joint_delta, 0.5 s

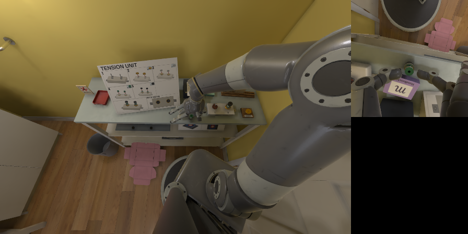R joints -18 18 32 129 -26 42 -80, 334 292 37, 0 0 -100, -65 76 0, 33, tips 0 -29 158, 30 124 157, 0 27 161, -30 125 157. Torso joints 684. Camera -7 191 712, 37 24 -90, 54 -84 0

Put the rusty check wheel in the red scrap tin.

R592434541462535612224501t500500500i500501499m500500500r500500500
